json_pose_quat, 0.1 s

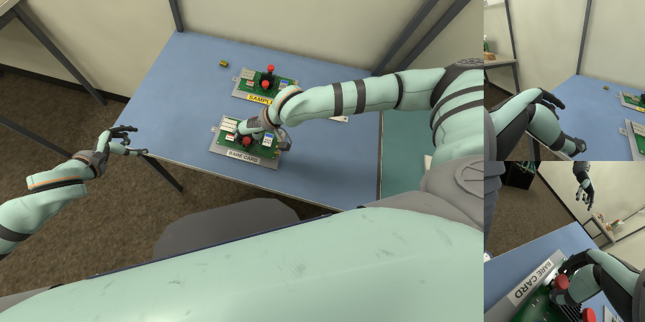R 365 -110 62, 0 -2 -100, 42 91 -2, 30, tips 12 18 105, 20 61 105, 5 61 105. L 400 183 131, 23 -73 -65, -95 -31 0, 42, tips 13 -2 104, 13 -77 105, 5 -36 62. Base. Head -14 63. Camera 85 -15 609, 37 -11 -92, -24 -97 2
{"right": {"position": [0.365, -0.110, 0.062], "rotation": [0.001, -0.215, -0.977, 0.008], "gripper": 0.030, "thumb": [0.012, 0.018, 0.105], "index": [0.020, 0.061, 0.105], "middle": [0.005, 0.061, 0.105]}, "left": {"position": [0.400, 0.183, 0.131], "rotation": [0.248, 0.734, -0.533, 0.339], "gripper": 0.042, "thumb": [0.013, -0.002, 0.104], "index": [0.013, -0.077, 0.105], "middle": [0.005, -0.036, 0.062]}, "base": [0.000, 0.000, 0.000], "head": [-0.241, 1.108]}

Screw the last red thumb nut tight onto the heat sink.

{"right": {"position": [0.368, -0.111, 0.064], "rotation": [0.004, -0.024, -1.000, 0.006]}, "left": {"position": [0.401, 0.183, 0.130], "thumb": [0.013, -0.001, 0.104]}}
